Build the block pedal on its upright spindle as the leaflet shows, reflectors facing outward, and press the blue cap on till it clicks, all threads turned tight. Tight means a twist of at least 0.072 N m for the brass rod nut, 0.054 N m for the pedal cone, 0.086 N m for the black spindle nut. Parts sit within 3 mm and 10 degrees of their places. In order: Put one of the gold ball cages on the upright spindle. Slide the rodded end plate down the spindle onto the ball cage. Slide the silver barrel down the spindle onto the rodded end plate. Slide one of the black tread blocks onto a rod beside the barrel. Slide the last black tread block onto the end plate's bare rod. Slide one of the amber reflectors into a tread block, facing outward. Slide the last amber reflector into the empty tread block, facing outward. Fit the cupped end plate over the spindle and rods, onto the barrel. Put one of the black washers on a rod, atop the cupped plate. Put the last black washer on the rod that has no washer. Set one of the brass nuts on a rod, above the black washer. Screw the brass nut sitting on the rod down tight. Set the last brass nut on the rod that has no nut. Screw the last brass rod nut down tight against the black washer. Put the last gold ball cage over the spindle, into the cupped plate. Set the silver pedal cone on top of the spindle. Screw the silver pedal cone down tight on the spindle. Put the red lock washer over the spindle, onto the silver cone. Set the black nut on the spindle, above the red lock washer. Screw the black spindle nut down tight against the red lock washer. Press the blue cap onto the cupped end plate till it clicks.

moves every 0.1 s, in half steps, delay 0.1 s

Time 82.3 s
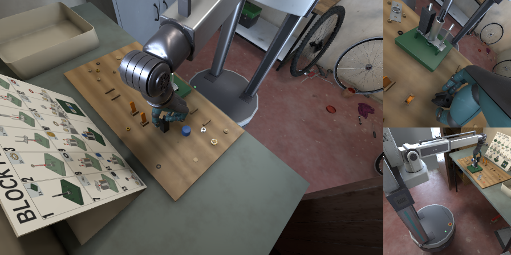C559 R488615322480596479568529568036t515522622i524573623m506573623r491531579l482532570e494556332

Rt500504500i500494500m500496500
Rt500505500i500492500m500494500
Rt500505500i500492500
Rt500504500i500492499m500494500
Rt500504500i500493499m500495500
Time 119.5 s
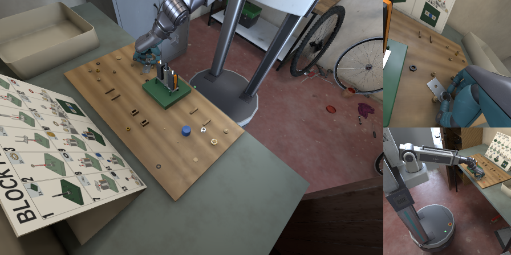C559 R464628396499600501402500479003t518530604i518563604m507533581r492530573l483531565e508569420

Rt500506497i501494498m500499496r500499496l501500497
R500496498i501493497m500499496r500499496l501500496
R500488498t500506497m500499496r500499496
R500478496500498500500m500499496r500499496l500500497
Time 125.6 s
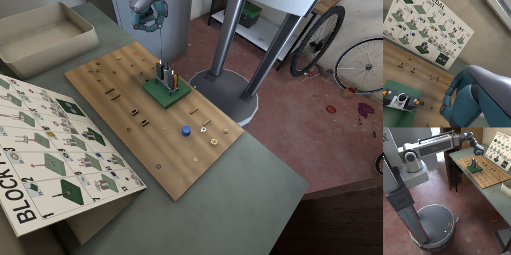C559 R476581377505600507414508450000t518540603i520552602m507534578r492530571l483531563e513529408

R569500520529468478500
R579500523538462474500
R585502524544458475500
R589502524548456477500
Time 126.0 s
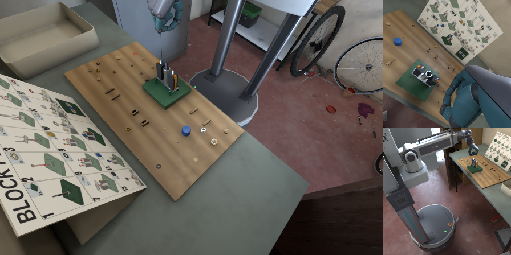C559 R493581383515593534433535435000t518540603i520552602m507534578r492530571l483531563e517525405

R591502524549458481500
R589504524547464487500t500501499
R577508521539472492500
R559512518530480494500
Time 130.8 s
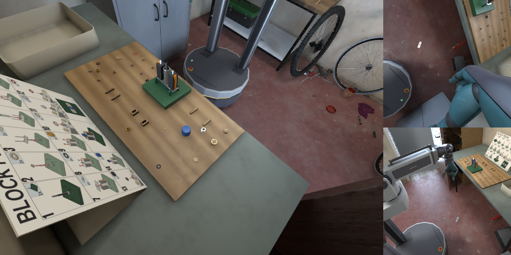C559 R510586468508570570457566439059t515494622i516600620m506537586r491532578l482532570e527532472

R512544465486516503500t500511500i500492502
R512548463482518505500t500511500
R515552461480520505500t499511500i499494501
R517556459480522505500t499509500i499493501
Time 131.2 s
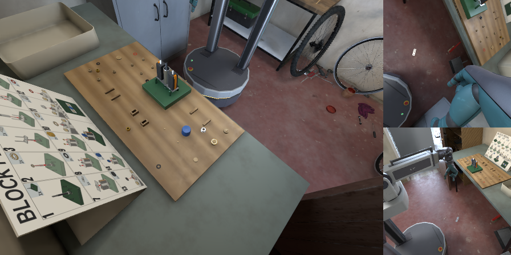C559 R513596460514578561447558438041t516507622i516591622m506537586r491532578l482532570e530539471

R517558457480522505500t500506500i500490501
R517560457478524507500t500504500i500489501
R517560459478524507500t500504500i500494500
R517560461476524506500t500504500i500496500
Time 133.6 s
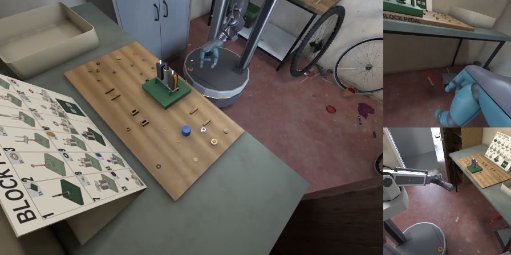C559 R531654433501591459400500498022t515519622i515576623m506536587r491531579l482532571e562595477

R498502500498502500500
R498500500
hold
hold
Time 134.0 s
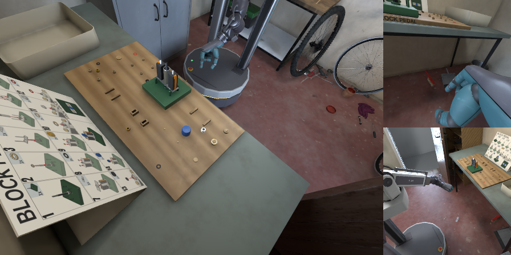C559 R532654433500591458400500500022t515519622i515576623m506536587r491531579l482532571e562595477

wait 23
R498506500
R498512500e500512500
R498518500e500518500
R498524500e500524500
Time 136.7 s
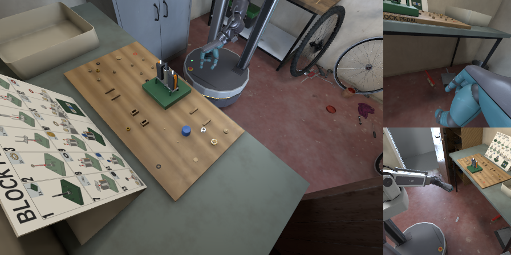C559 R532656433500591458400500500022t515519622i515576623m506536587r491531579l482532571e562598477

R498530500e500530500
R498538500e502538500
R498544500e500544500
R498548500e500548500
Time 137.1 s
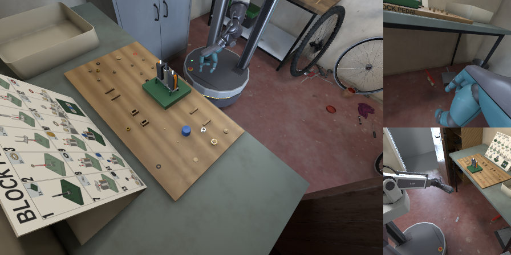C559 R532663433500591458400500500022t515519622i515576623m506536587r491531579l482532571e562605477

R498554500e500554500
R498560500e500558498
R498556500e500554498
R498550500e500550500
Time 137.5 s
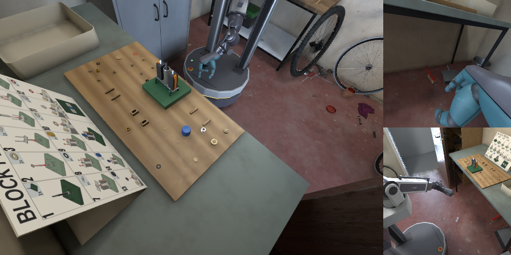C559 R532675433500591458400500500022t515519622i515576623m506536587r491531579l482532571e562617477

R498546500e500546500
R498548500e500548500
R498546500e500546500
R498546500e500546500
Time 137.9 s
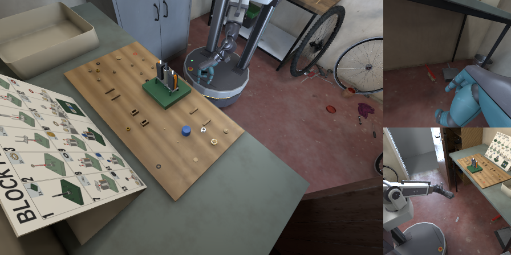C559 R532685433500591458400500500022t515519622i515576623m506536587r491531579l482532571e562627477

R498546500e500546500
R498548500e502548500
R498544500e500544500
R500544500e500544500
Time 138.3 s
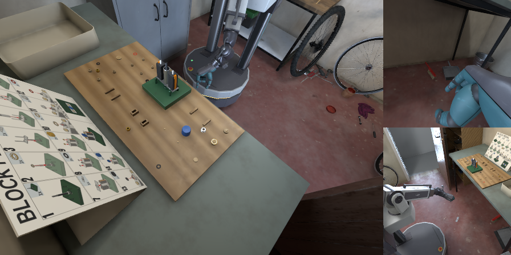C559 R531695433500591458400500500022t515519622i515576623m506536587r491531579l482532571e562637477

R500546500e500546500
R498546500e500544498
R498542500e500542500
R498540500e500540500
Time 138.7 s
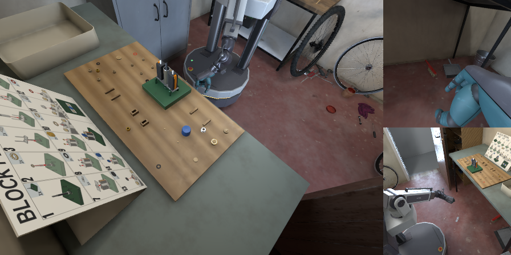C559 R531705433500591458400500500022t515519622i515576623m506536587r491531579l482532571e562646477

R498544500e500544500
R498548500e502548500
R500548500e500548500
R500548500e500548500
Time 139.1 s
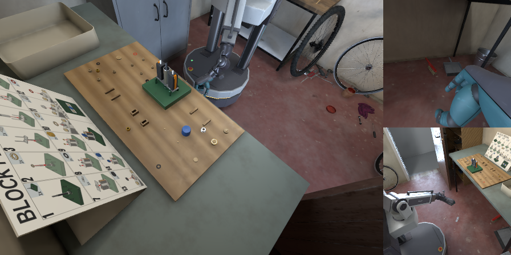C559 R531714433500591458400500500022t515519622i515576623m506536587r491531579l482532571e562656477

R498546500e500546500
R498546500e500546500
R498544500e500544500
R498546500e500546500
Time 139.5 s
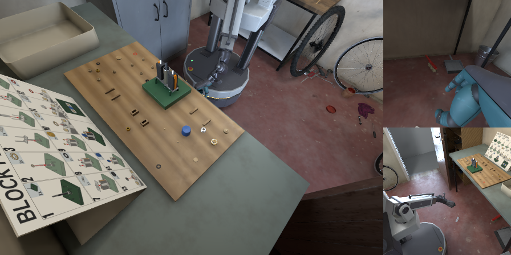C559 R531724433500591458400500500022t515519622i515576623m506536587r491531579l482532571e562666477

R498546500e500546500
R500546500e500546498
R500548500e500546498
R500548500e500548498
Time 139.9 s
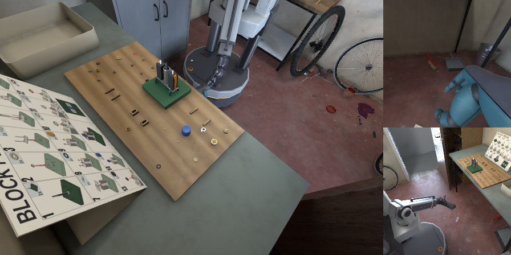C559 R532734433500591458400500500022t515519622i515576623m506536587r491531579l482532571e562676477

R498548500e500548500
R498548500e500548500
R498548500e500548498
R500546500e500546500
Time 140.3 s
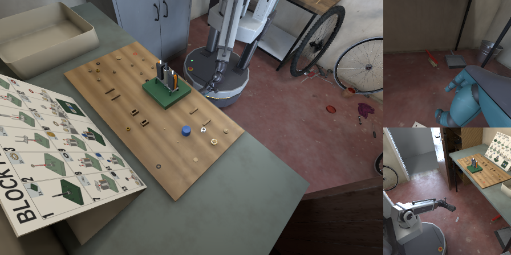C559 R531744433500591458400500500022t515519622i515576623m506536587r491531579l482532571e562686477

R500540500e500542500
R498534500e500536500
R498526500e498526500
R500522498
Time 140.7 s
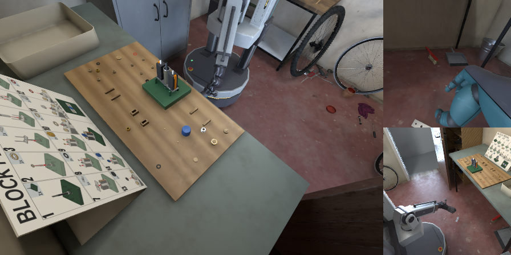C559 R531752433500591458400500500022t515519622i515576623m506536587r491531579l482532571e562693477

R500514498e500514498
R498510500
hold
R500500500
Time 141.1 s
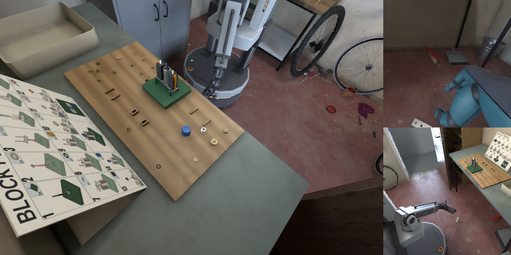C559 R531754433500591458400500500022t515519622i515576623m506536587r491531579l482532571e562695477

hold
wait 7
R498502500
R498506500e500506500
R500514500e502516502
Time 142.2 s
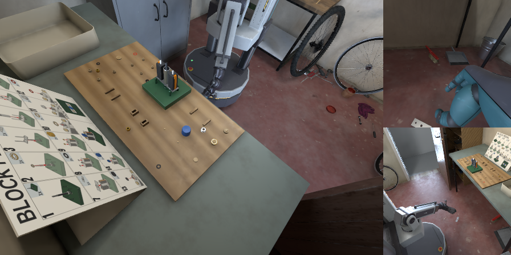C559 R531755433500591458400500500022t515519622i515576623m506536587r491531579l482532571e562696477

R500524500e502524500
R498534500e500534500
R498542500e500542500
R500550500e500550500
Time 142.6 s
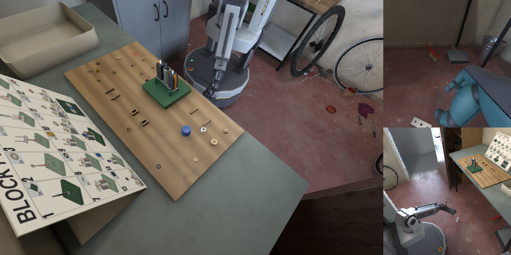C559 R531762433500591458400500500022t515519622i515576623m506536587r491531579l482532571e562703477

R500556500e500556498
R500556500e500556498
R498550500e500550500
R498548500e500548500
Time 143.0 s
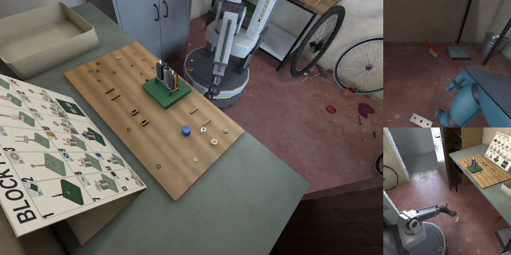C559 R531773433500591458400500500022t515519622i515576623m506536587r491531579l482532571e562714477

R500546500e500546500
R500546500e500546500
R500546500e500546500
R498550500e500550500
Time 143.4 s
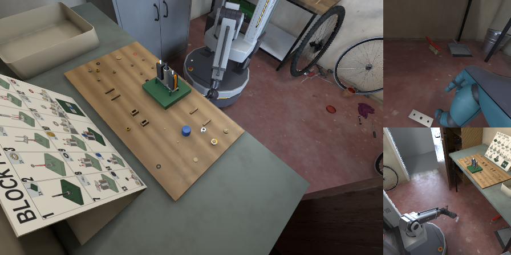C559 R531783433500591458400500500022t515519622i515576623m506536587r491531579l482532571e562724477

R500550500e500550500
R500546500e500546500
R500546500e500546500
R498544500e500544500
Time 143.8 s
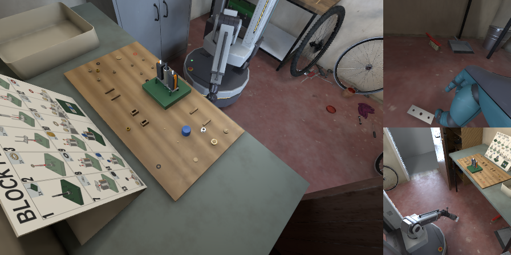C559 R531793433500591458400500500022t515519622i515576623m506536587r491531579l482532571e562734477

R500544500e500544500
R500542500e500542500
R500546500e500546500
R498546500e500546500
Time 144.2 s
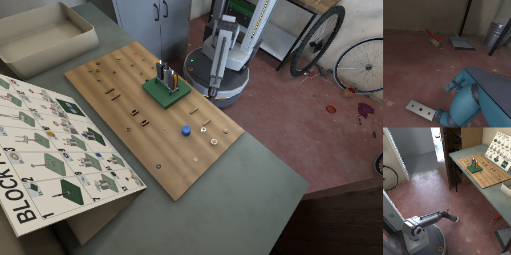C559 R531803433500591458400500500022t515519622i515576623m506536587r491531579l482532571e562743477

R500544500e500544500
R500544500e500544500
R500544500e500544500
R500540500e500542500
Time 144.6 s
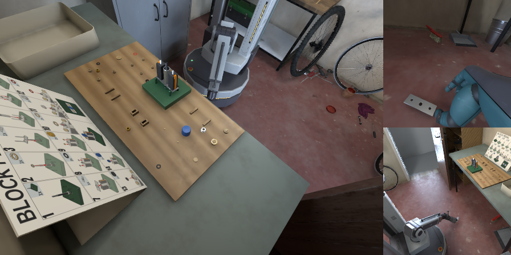C559 R531812433500591458400500500022t515519622i515576623m506536587r491531579l482532571e562753477

R500532500e500532500
R500522500e500522500
hold
R500504500
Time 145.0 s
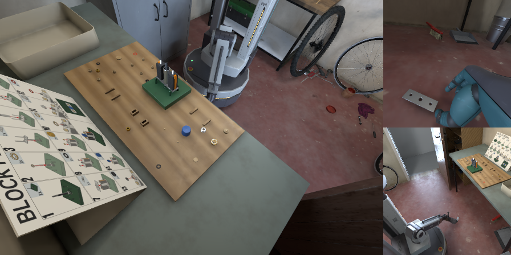C559 R531817433500591458400500500022t515519622i515576623m506536587r491531579l482532571e562758477

hold
hold
hold
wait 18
R498508494t500501500i500498500
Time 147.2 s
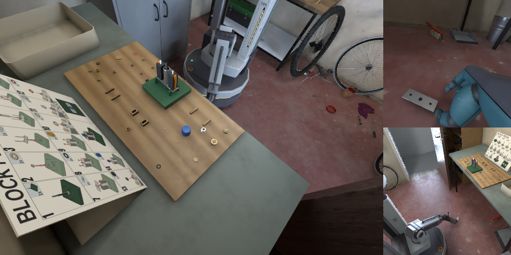C559 R531817433500591458400500500022t515519622i515576623m506536587r491531579l482532571e562758477

R499518486
R499524480
R499526478t500501500
R498528476
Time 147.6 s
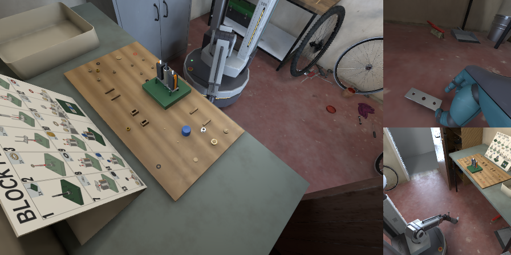C559 R531821430500591458400500500020t515520622i515574623m506536587r491531579l482532571e562762473

R497530478
R499528484
R501526492
R500522496
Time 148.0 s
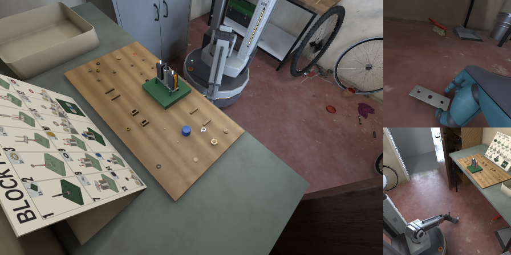C559 R531827426500591458400500500020t515520622i515574623m506536587r491531579l482532571e562768470

R500516498
R500508500
hold
Rt499502500i500491499
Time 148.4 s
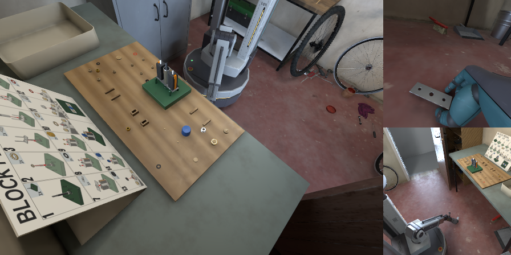C559 R531829426501590457400501500019t516521622i515574623m506536587r491531579l482532571e562769469

Rt499504500i500490499
hold
R498506500i500497500
R498506500502500502500
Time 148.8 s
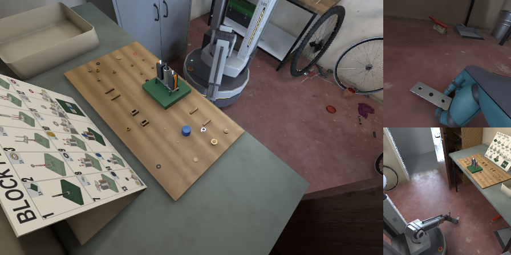C559 R531829426501590457400501500014t516521622i515565622m506536587r491531579l482532571e562769469

Rt499504500i500499500
Rt499505500i501497499
Ri501496499
Rt499506500i500501500
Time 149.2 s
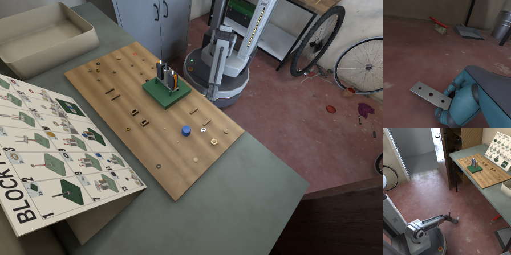C559 R531829426501591458400501499013t516521622i516563622m506536587r491531579l482532571e562769469

Rt499505499i499500500m500499499r500500498l500500499
Rt499506499i500499500m501498496r500499496l501499497
Ri500497500l501499496
Rm500498496r500499496
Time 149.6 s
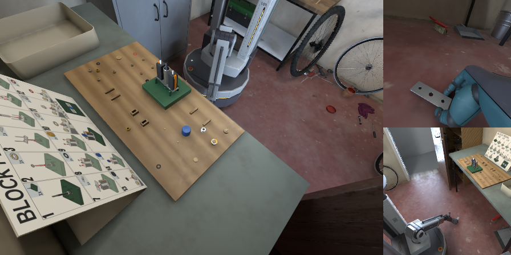C559 R531829426501591458400501499013t516522622i516564622m507535584r491531576l482531568e562769469

Rm500498496r500499496l501500497
Rt499508499i500496500m500499496r500499496l501500497
Rt499509499r500499496l501500497
Rm500500497r500499496
Rm500500497
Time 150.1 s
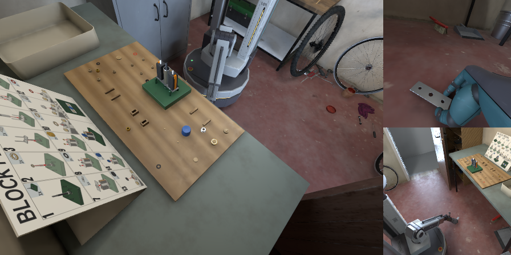C559 R531829426501591458400501499011t516522622i516563622m507533579r492529571l483531563e562769469

R498502498i500496499r500500497
R498496498502502502500
R500490498508502503500
R502484500514500501500i501495499
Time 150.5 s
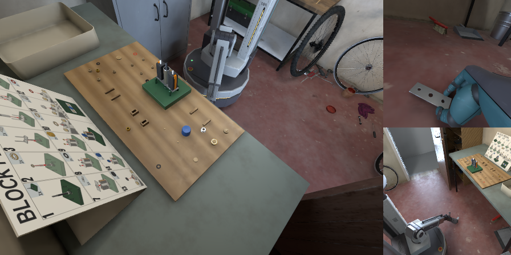C559 R531828426500592460400500500005t515527622i516561622m507533577r492529570l483531562e562768468

R500480500518500501500i500498500r500500499
R500480500520500501500m500500501
R500480498522500499500l501500501
R500486500516500499500t500499501i500501500m500503510r499502508l499502508
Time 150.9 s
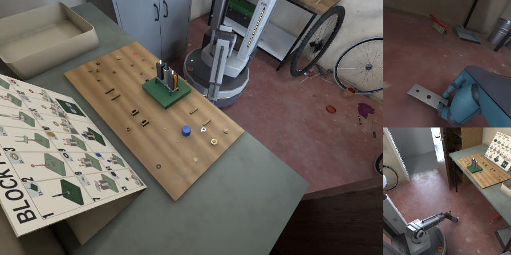C559 R531824426499596474400499500001t515530621i516559622m507533578r492529570l483531562e562762463

Rt499503501i500498500
Ri501496499
R500500500t500505500
Rt500506500i500496499
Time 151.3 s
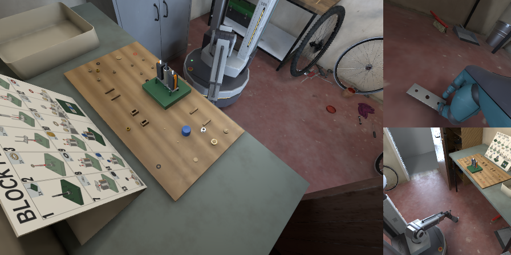C559 R531823427499597476400499500000t515533622i517556621m507536587r491532578l481533570e562761462

Ri500499500l501500501
Rt500504500i500499500
Rt500505500i500498499
Rt500499500i499505501
R500500500496500500500t500494500i499509502
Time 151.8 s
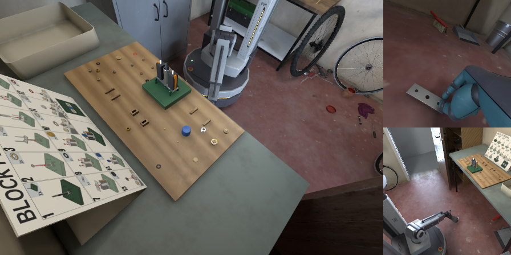C559 R531823427499597476400499500000t515539622i517553620m507537587r491532578l482532570e562761462

R500500500492500499500t500491500i498512503
R500502500490502499500t500489500i499511502
R500502500488502499500t500488500i499511501
R500500500486500499500t500488500i500511501
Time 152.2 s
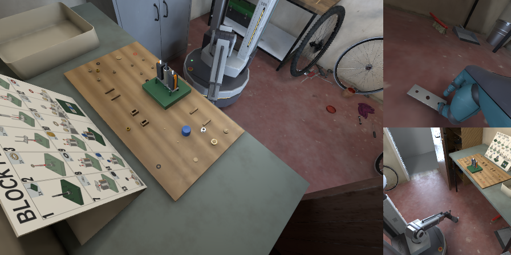C559 R531823426499596471400500501008t515529622i515567623m507537587r491532578l482532570e562762465

R500500502486500499500t500492500
R500502502486502499500i500504500
R500502500488502499500
R500500500490500499500
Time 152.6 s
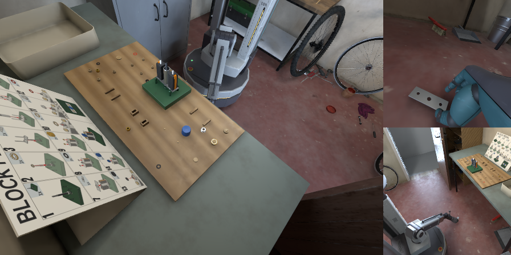C559 R531823426499592461400500502021t515519622i515576623m507537587r491532578l482532570e562763468

R500500500494500500500
hold
R500504500
R500516500
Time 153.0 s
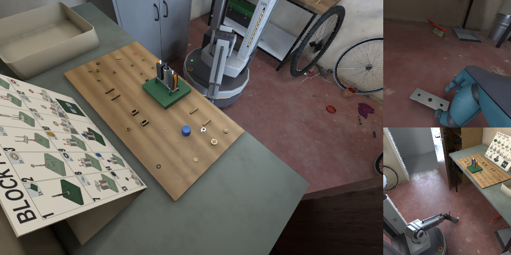C559 R531823426500591458400500502022t515519622i515576623m507537587r491532578l482532570e562764469

R500526500
R500524500
R500514500
R500508500
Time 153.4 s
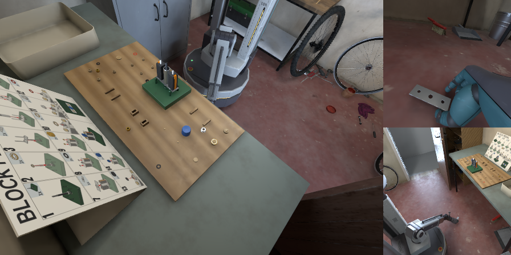C559 R531828426500591458400500502022t515519622i515576623m507537587r491532578l482532570e562768469

R500506500
R500504500
R500504500
Rt500504500i500493500
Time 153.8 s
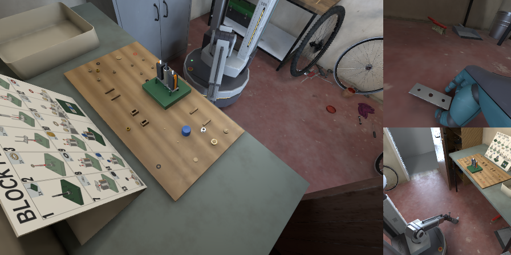C559 R531829426500591458400500502022t515519622i515576623m507537587r491532578l482532570e562769469

Rt500506500i500491500
Rt500506500i500491500
Ri501492499
Rt500506499
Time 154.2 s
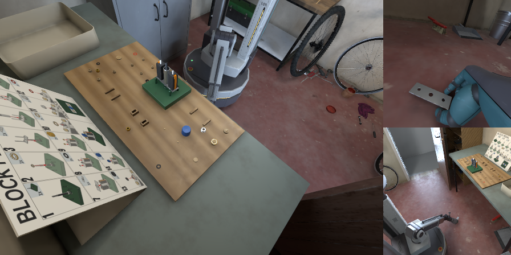C559 R531829426500591458400500502014t516522622i515567623m507536587r491532578l482532570e562769469

Ri500496499
Rt500503499i500501500
Rt500507498i500496499m500499497r500499497l501500498
Rt500508498i501494499m500498496r500499496l501499496
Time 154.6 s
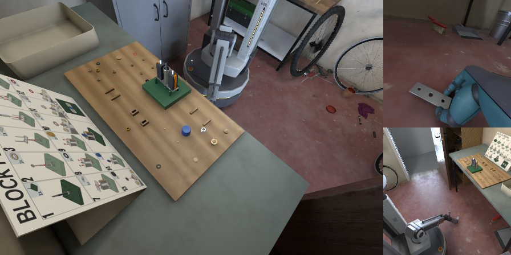C559 R531829426500591458400500502012t516524622i515565622m507536587r491532578l482532570e562769469

Rm500498496l502499496
Rt499504499i500496499m500498496r500499496l501499496
Rt499503500i500498500m500498496r500499496l501499496
Rm500499496r500499496
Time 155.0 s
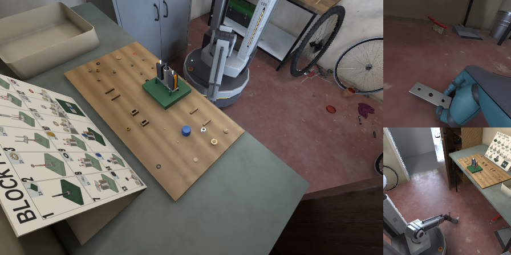C559 R531829426500591458400500502010t516525622i515565622m507534582r491530574l483531565e562769469

Rm500499497r500499496
Rt500504499i501495499m500500498r500500497
Rt499506499i501493499
R500500500i501494499m500500498r500500498
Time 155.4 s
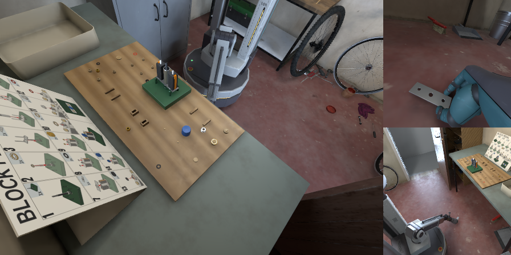C559 R531829426500591458400500502009t516525622i515565623m507533579r492530571l483530562e562769469

Rt499505499m500500499
Rl500501501
R500500500502500500500t500506499i500495499
R500498500504500500500t500507499m500500501
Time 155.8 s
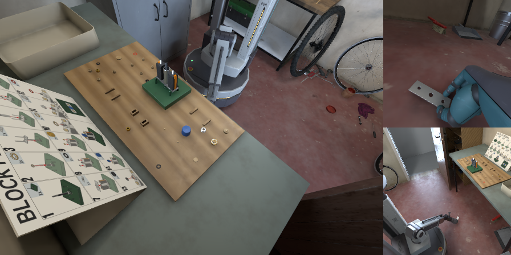C559 R531828426500591458400500502005t515527622i516561622m507533577r492530571l483531562e562768469

R500496498508500499500t500507499i500496499
R498496496510500499500t500506499i500496499m500500499r500500498
R498494496514500499500i500497499l501500500
R500494496516500499500m500500499l501500501
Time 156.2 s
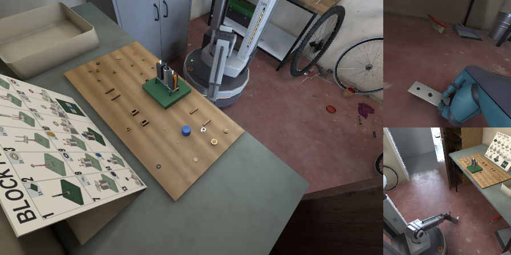C559 R531828426500593464400501502000t515532621i516558621m507533578r492530570l482531562e562766466

R500492494520500499500m500500501r500500499
R501488492522500499500
R499484492524498500500
R497482490526494500500
